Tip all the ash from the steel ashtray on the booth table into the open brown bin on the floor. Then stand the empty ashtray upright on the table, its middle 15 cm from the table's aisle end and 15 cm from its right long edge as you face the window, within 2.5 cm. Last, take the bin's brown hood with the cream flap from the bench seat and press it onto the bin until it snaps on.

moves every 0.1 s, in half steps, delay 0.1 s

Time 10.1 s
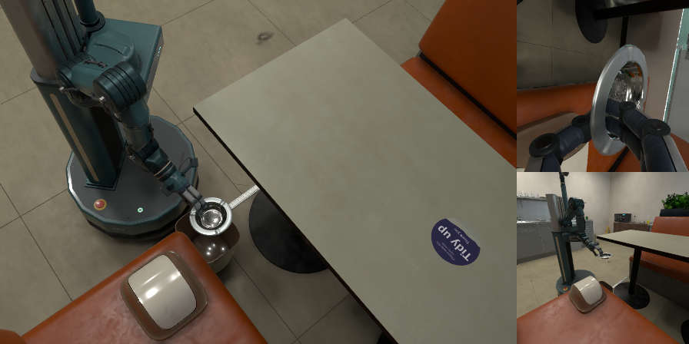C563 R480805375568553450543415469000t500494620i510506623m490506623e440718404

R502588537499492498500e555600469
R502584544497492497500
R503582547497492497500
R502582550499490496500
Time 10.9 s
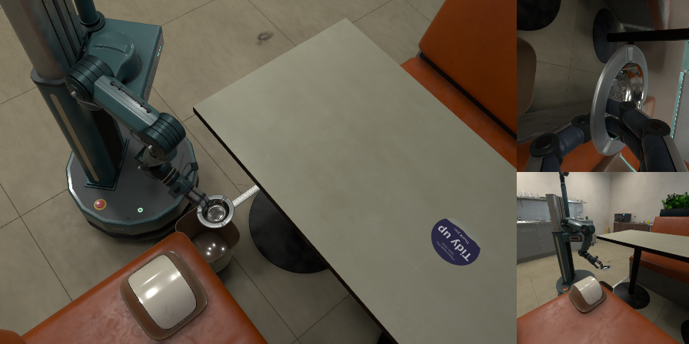C563 R481841393576549457543413476000t500494620i510506623m490506623e456757405

R501586540499494496500
R501586529496494495500
R499582517496496495500
R498572507498500494500
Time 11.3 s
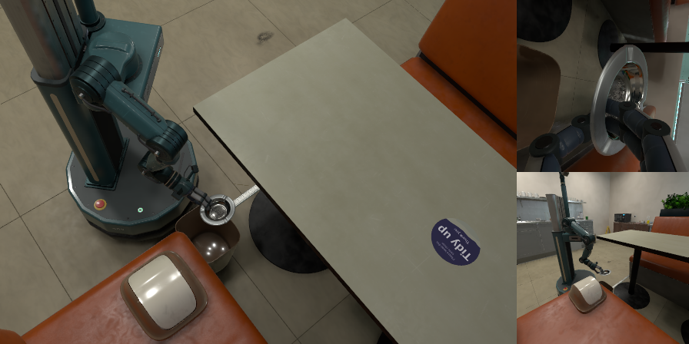C563 R482862401580544460539410481000t500494620i510506623m490506623e453783415

R499556504498500494500
R499538503
R500518500
R500504500500500500500
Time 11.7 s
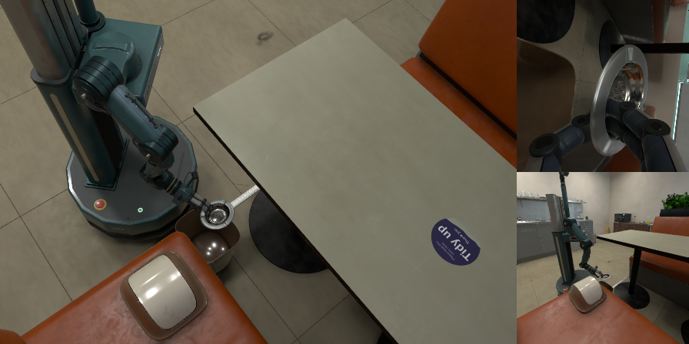C563 R482871402582541459537409482000t500494620i510506623m490506623e447792419

R500500500
hold
hold
hold
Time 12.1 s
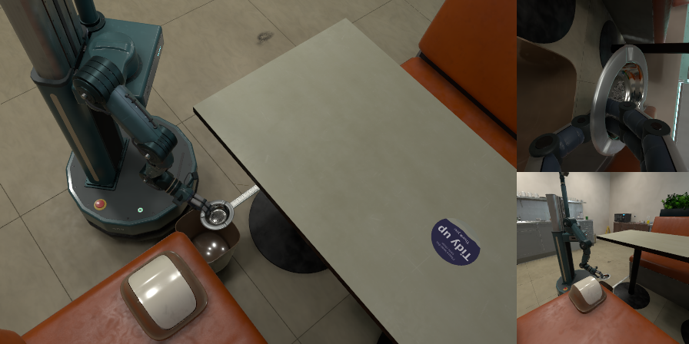C563 R482871402582541459537409482000t500494620i510506623m490506623e447792419

hold
hold
R503500501
hold
R500500500
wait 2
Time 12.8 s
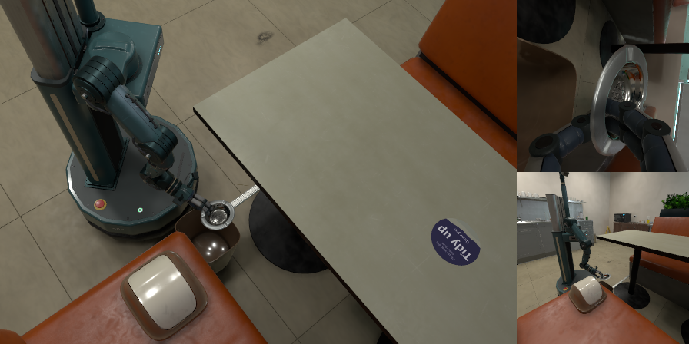C563 R482872402582541459537409482000t500494620i510506623m490506623e447792419

R500514500513506494500
R501528502523512488500
R501534502527514487500
R500532500531514485500
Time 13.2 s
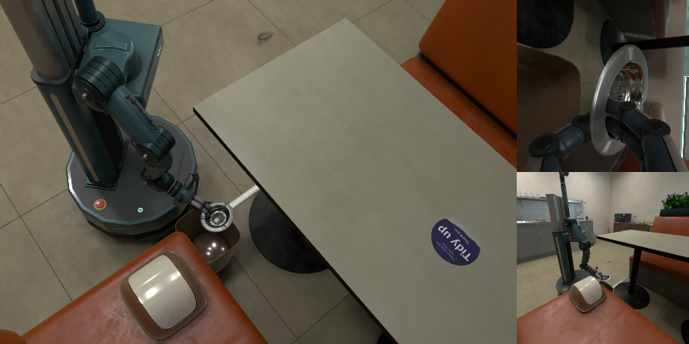C563 R482876402582541459530410469000t500494620i510506623m490506623e443797421

R498518501544520479500
R499504503557530470500
R501500502569534466500
R500500500575536464500
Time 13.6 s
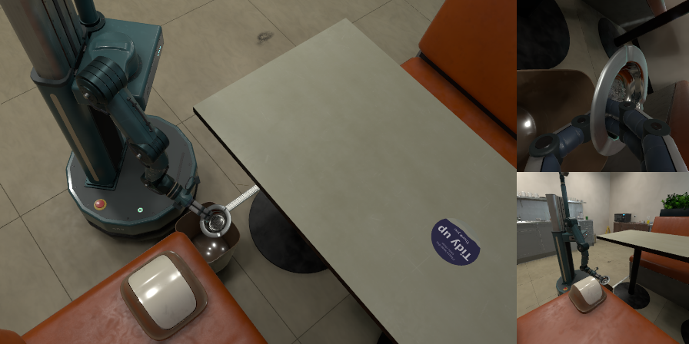C563 R482879402582541459509421440000t500494620i510506623m490506623e440799422

R500498500578540461500t500523486i500475483m500474482
R500498500580542461500
R500500500581540460500
R501500502581540458500e495502504
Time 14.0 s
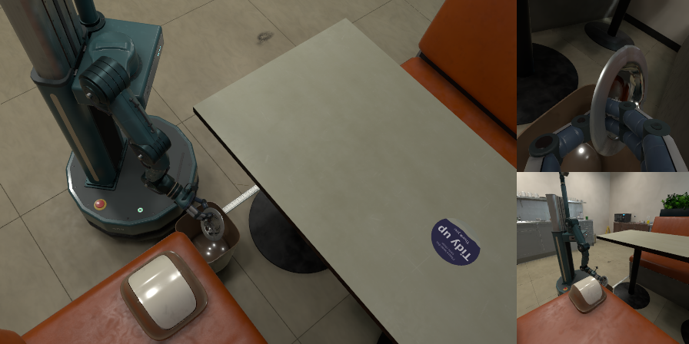C563 R482879402581541459469471409000t500493620i510505623m490506623e441799421

R501498502579540459500
R500498500576538462500
R500500500571536466500
R500500500567534467500
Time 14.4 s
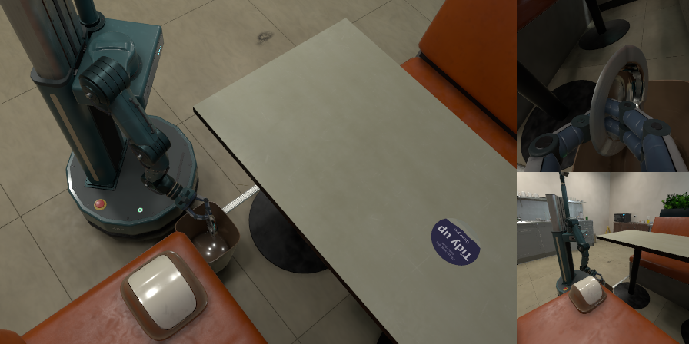C563 R482879402582540460445538426000t500493621i510505623m490506623e441799421

R498500501561530469500
R501500502554528473500
R501498502545524478500
R500498500536518482500
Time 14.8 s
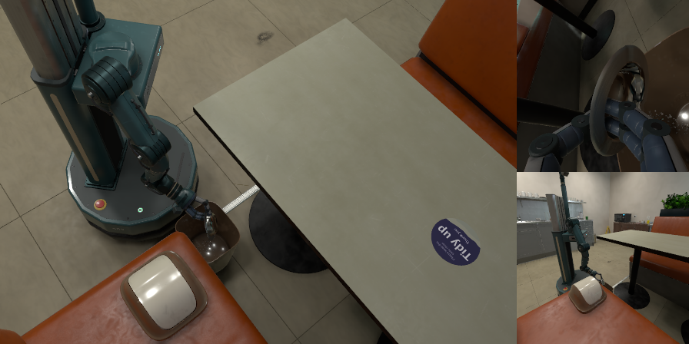C563 R482879402582541459445577467000t500493621i510505623m490506623e442799420

R500500500523512488500
R500500500513506494500
R500498500506502498500
hold
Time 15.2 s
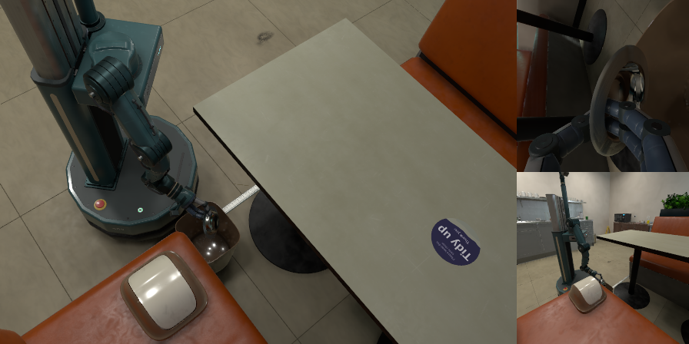C563 R482879402582541459451587489000t500493621i510505623m490506623e442799420

hold
R501500502
hold
hold
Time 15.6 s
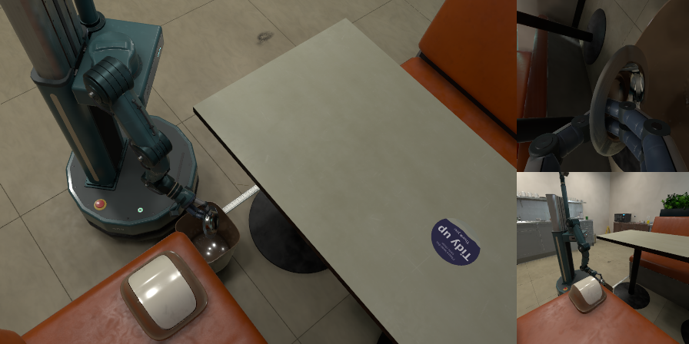C563 R482879402582541459451587490000t500493621i510505623m490506623e442799420

R498500501478490510500
R498500501453476522500
R500498500435468532500
R500498500424462538500
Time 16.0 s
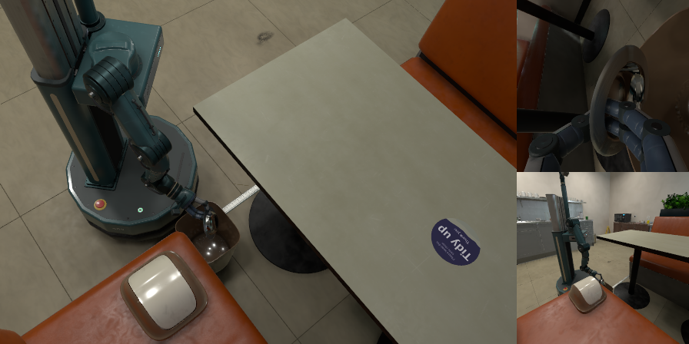C563 R482879402582541459446579470000t500493621i510505623m490506623e442799420

R500500500419458540500
R500500500417458541500e492500507
R501498502419460540500
R499494503427464535500
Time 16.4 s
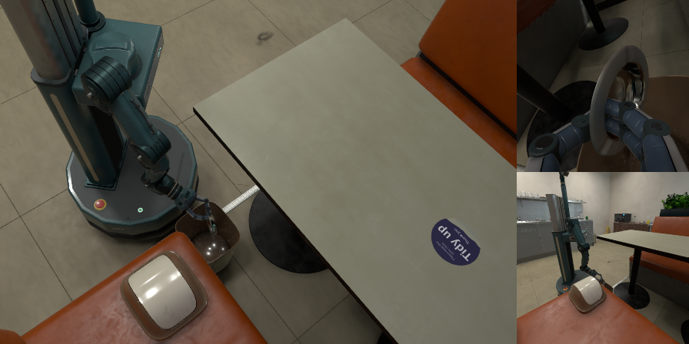C563 R482879402582541460447527420000t500493621i510505623m490506623e441799421

R500470500449474525500
R502440499470484518500
R501414497478488516500
R501400496475486515500e554414467
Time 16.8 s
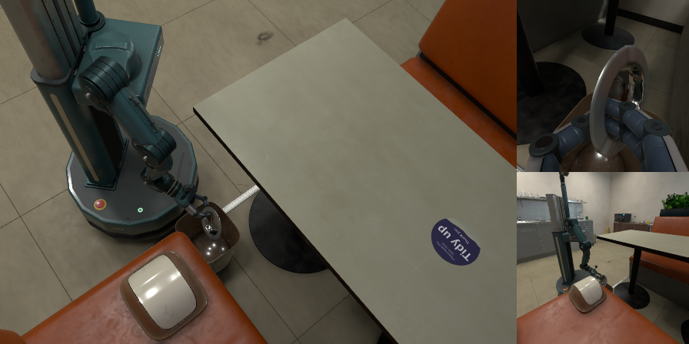C563 R482870402581543460466479408000t500493621i510505623m490506623e452789415

R503398484473484515500
R504398473473484515500
R504400463473486513500
R504404456473486513500
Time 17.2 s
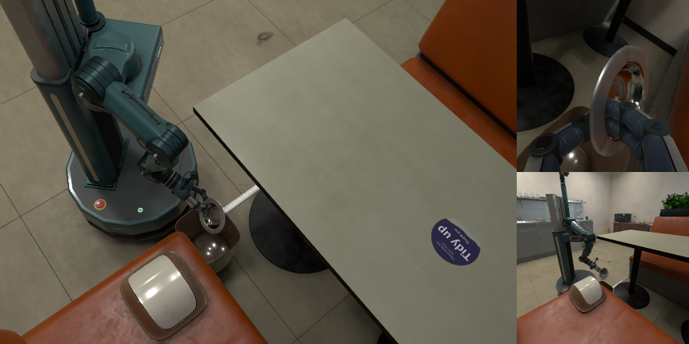C563 R482848397580545461481458412000t500493621i510505623m490506623e456767405

R504406454471484514500
R504406454471482514500
R504406454473484513500
R504406454473484515500
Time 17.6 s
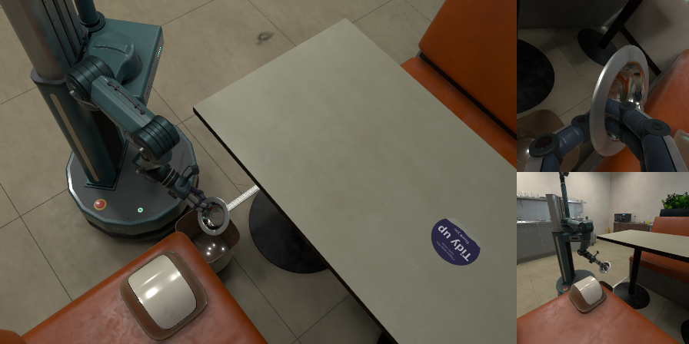C563 R483830388580546461495440420000t500493621i510505623m490506623e452749398

R506404460473484515500
R506402466473484513500t500523487i500474483m500473482
R506400475475484513500
R506398481477486514500
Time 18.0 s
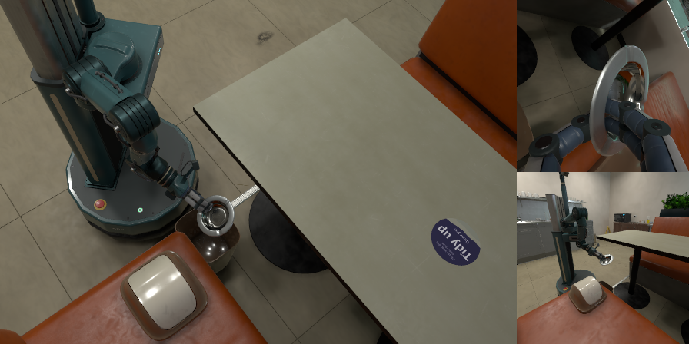C563 R484809379579547461512426434000t500493621i510505623m490505623e443724398

R508396487477486514500
R508394491477484514500
R508394493477484514500
R509396495477484514500
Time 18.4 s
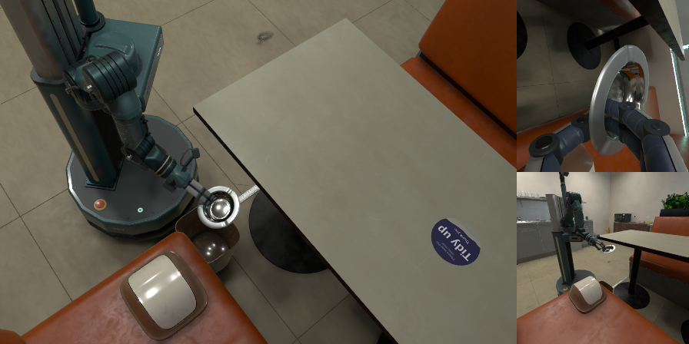C563 R485783376578550462530417452000t500493621i510505623m490505623e428698413

R512398504477486514500
R517404520479486513500
R525430551485488511500
R532460576490494508500e476484554
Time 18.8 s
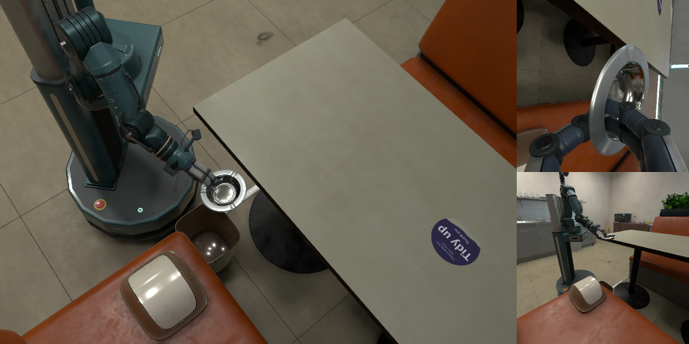C563 R488762378577552462543415470000t500493621i510505623m490505623e417689429

R535484585496496506500e487492538
R531500585499498504500e496496525
R530506583501500504500e501498515
R531506585501500504500e507500508
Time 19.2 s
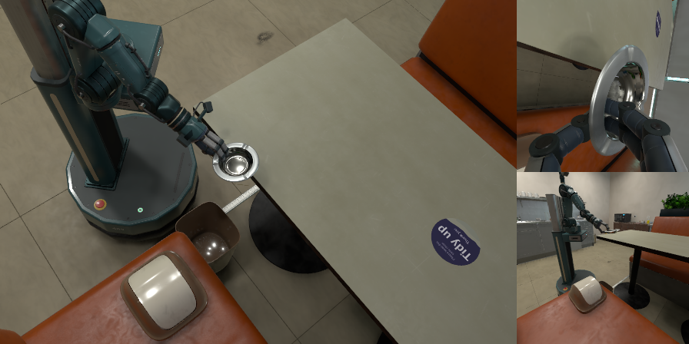C563 R494759394575554462547416474000t500493621i510505623m490505623e415688435

R532506588501498504500
R533506592501498504500
R534506594501500504500
R533506597501500504500e537506515
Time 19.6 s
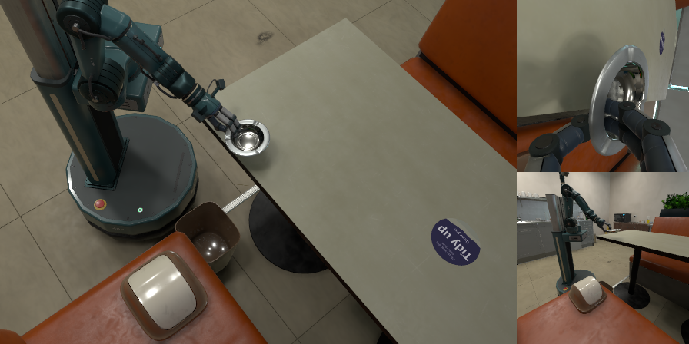C563 R502760414574556464550417474000t500493621i510505623m490505623e419688437

R532508595502500506500e539510523
R526506590502500506500e541510528
R527510575
R525524544
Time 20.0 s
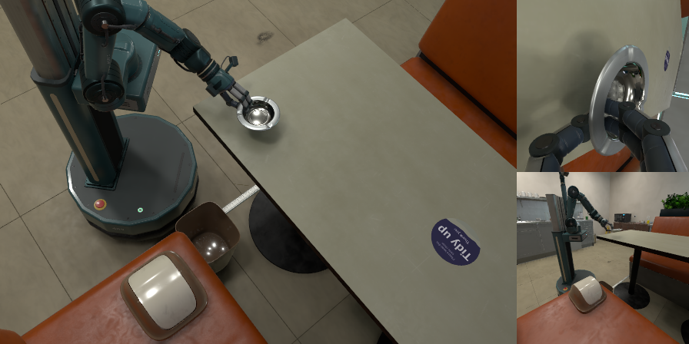C563 R509762437572560464553420473000t500493621i510505623m490505623e430690443

R520534521
R512534504501498502500
R506530498
R501524497502500499500
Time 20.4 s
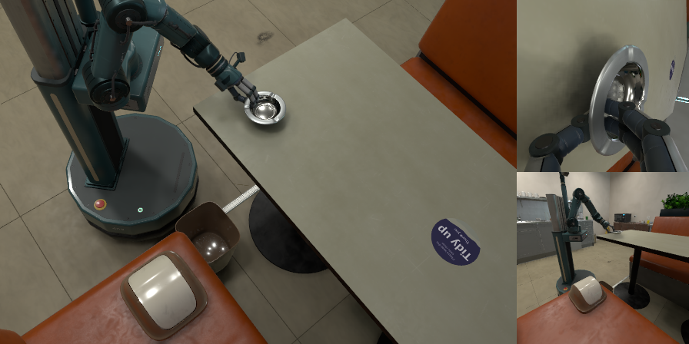C563 R513768442571560464554420473000t500493621i510505623m490505623e437692446

R500516500
R500508500
hold
hold
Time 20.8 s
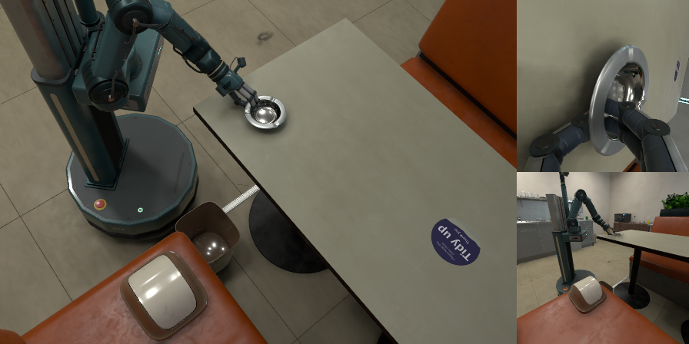C563 R513772441571560465554420473000t500493621i510505623m490505623e440693447

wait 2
Rt500515493i500484491m500483491
R500496500t500503499i500497499m500497499
Rt500499500i500501500m500501500
R498496501t500498500i500502500m500502500
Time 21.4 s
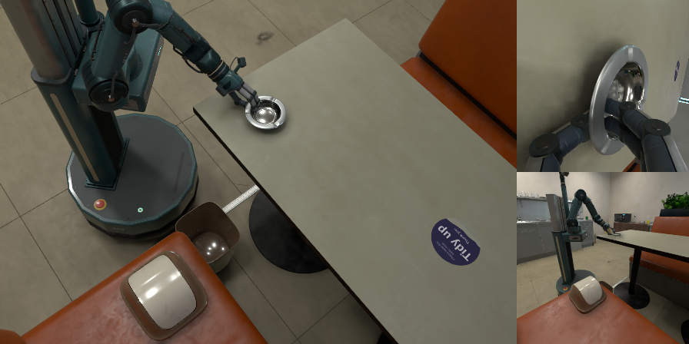C563 R513772441571560465554420473000t500492621i510506623m490507623e439693447

R498494501t500496500i500503499m500503499
R500492500t500494500i500507499m500507499
R500494500t500491500i500509499m500508499
R498496501i500507500m500507500
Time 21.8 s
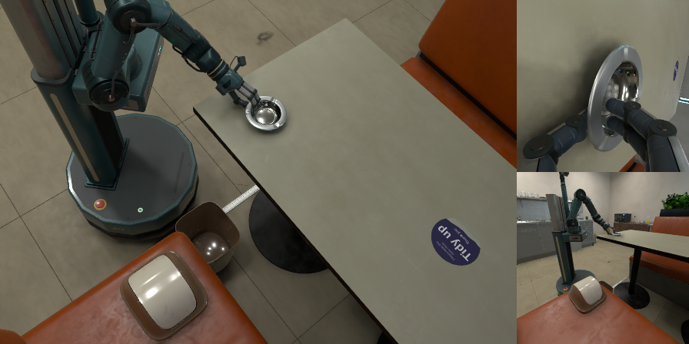C563 R513771441571560465554420473012t500485622i510512622m490512623e439693447

R487498506
R475496513t500500501
R465490516
R461484517
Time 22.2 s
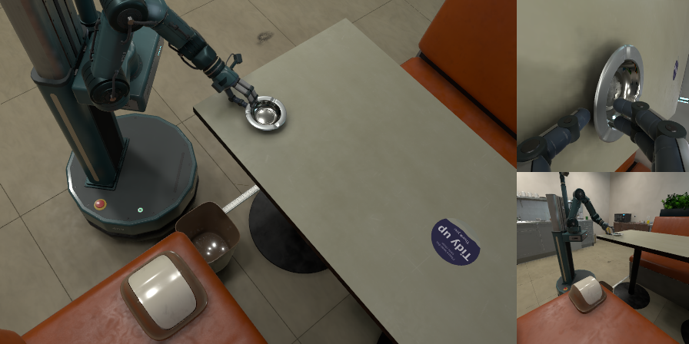C563 R510770443572560465554420473020t500481622i510516623m490516623e437692447

R466472518t500501500
R472464516
R475462513
R478466510
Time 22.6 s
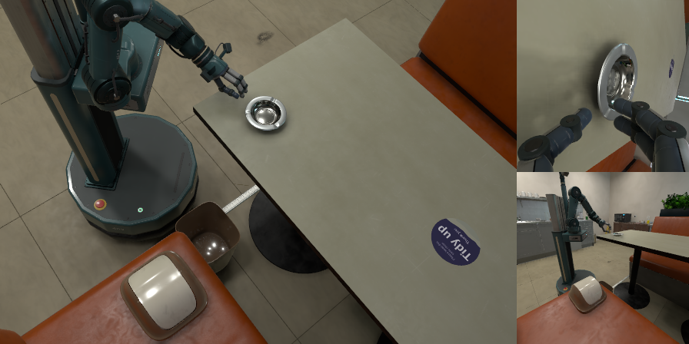C563 R502763447572560465554420473019t500483622i510516623m490516623e429689445

R487480506
hold
hold
hold
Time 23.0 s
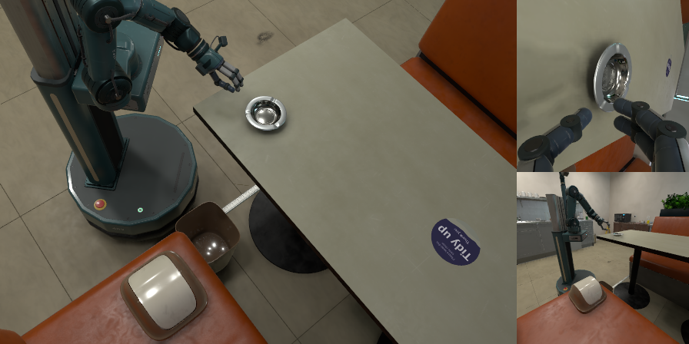C563 R500760448571560465554420473019t500483622i510516623m490516623e424688442

R494498468504508494500t500497500i500503501m500503501
R489498436511516488500t500495500i500505501m500504501e465500491
R485498417516520484500t500494500i500506501m500506501e454502494
R481496407517522482500t500497500i500504500m500503500e458500493
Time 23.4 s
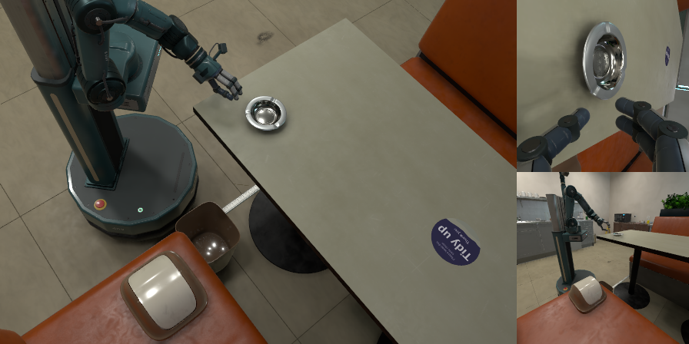C563 R499760439572558462547419464025t500480622i510519623m490519623e421688441

R482496403516524480500t500494500i500506500m500506500
R485498404517524482500t500497500i500503500m500503500
R485498404519524481500t500493500i500507500m500508500
R485496404518524479500t500497500i500503500m500503500
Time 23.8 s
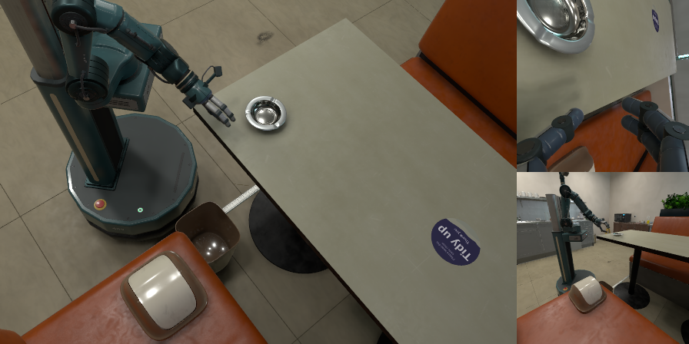C563 R495759417573553457527420446035t500475623i510524623m490524624e413688439

R485496404516524480500t500492500i500509500m500509500
R485496406517524482500t500497500i500503500m500503500
R483500406519524481500t500491500i500509500m500509500
R481504407519524481500t500497500i500503500m500503500
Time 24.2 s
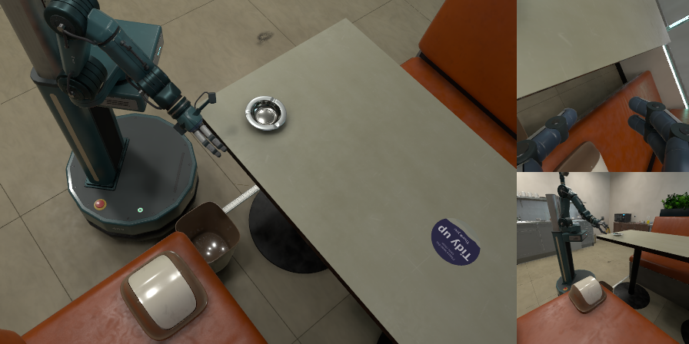C563 R490758393572549450501428431048t500468623i510531624m490531624e413689435

R477512413520526483500t500492500i500509500m500509500
R473520419520526485500t500497500i500504500m500504500
R468532424521526487500t500492500i500508500m500508500e523508463
R462540431521526487500t500496499i500504499m500504499e528508457
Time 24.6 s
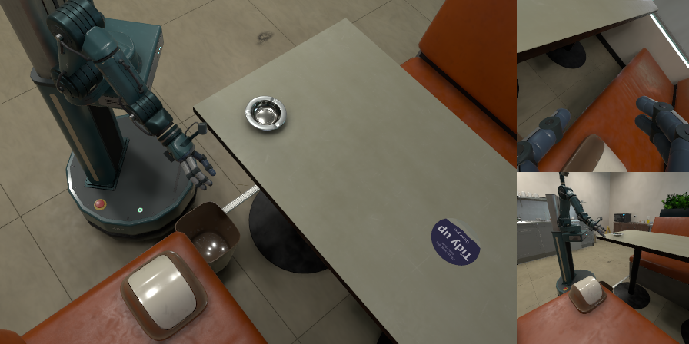C563 R485761375568548445481439423060t500462623i510537624m490537624e415691430

R461550439521524489500t500494499i500506499m500506499e525514454
R456558445525524492500t500496500e519518451
R454562450525526494500t500495500i500505500m500505500e517522450
R452562451525526494500t500498500i500502500m500502500e514524447
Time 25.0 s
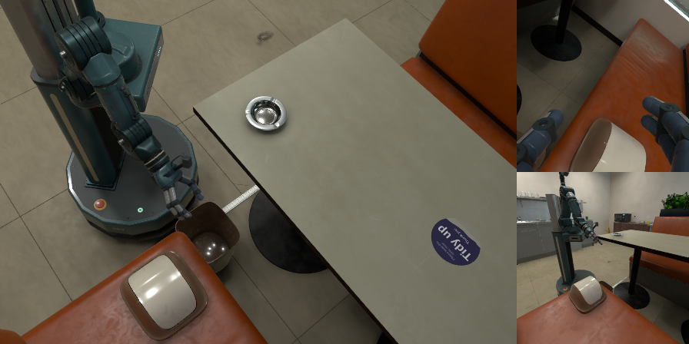C563 R475774362561554442462456419072t500456622i510543623m490543623e420694420

R452562453525524494500t500497500i500504500m500504500e512526443
R453564455525524494500e510528442
R453564455523526494500t500496500i500504500m500504500e506532441
R452564453523526494500e496538444
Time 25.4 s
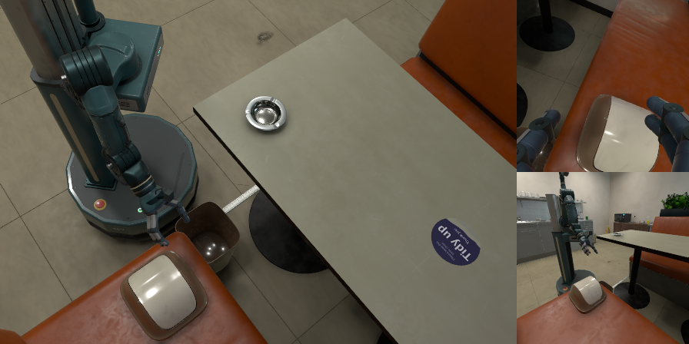C563 R464788351553562443445474420079t500453622i510546623m490546623e422700407

R451564453525524494500t500496500i500504500m500504500e490542444
R451562453525524494500i500502500m500502500e487544448
R456558456523524494500t500497500i500504500m500504500
R459554459520522496500t500497500
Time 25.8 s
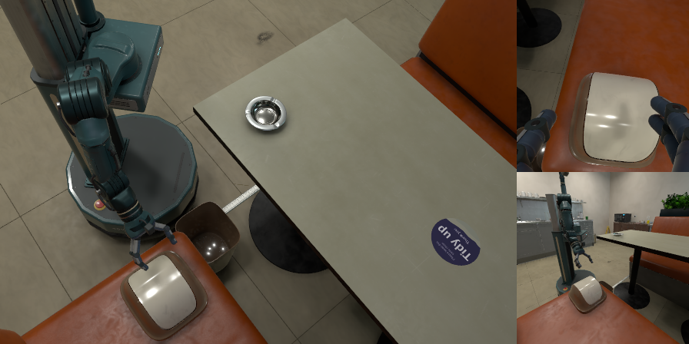C563 R453803340547571447430493429086t500449622i510550623m490549623e420709394

R466544467516516497500m500503500
R473532477512512498500
R485514488i500501500
R497502499502502499500
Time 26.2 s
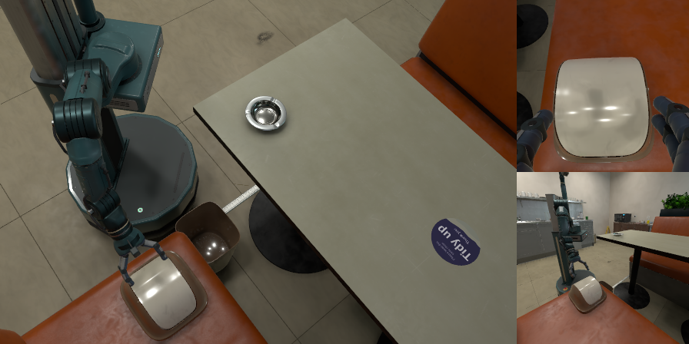C563 R446812333543575450422502437091t500447622i510552623m490552623e417718387

hold
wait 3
R503498501
R505498503
hold
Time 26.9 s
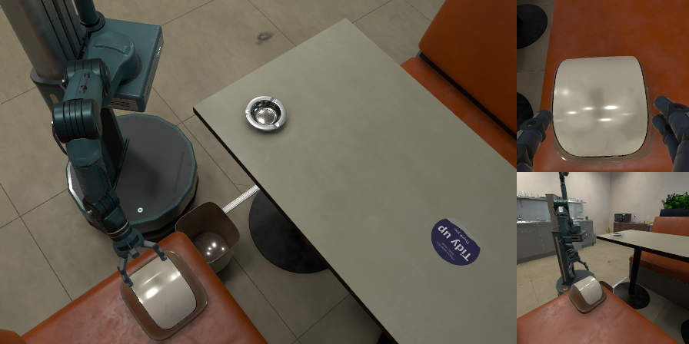C563 R446812333543575450422503437092t500446622i510553623m490552623e417718387

hold
hold
Rt500498500i500503500m500503500
Rt500487497i500514497m500514497
Rt500472488i500528489m500526490
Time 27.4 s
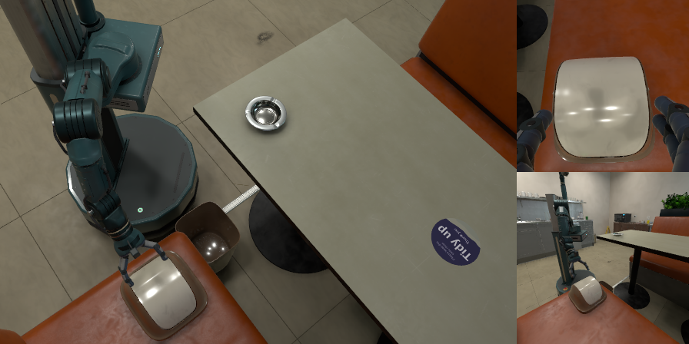C563 R447812333543575450422503437098t500443622i510556623m490556623e417718387

Rt500467482i500535481m500534482
Rt500472480m500529480
Ri500517486
Rt500492492
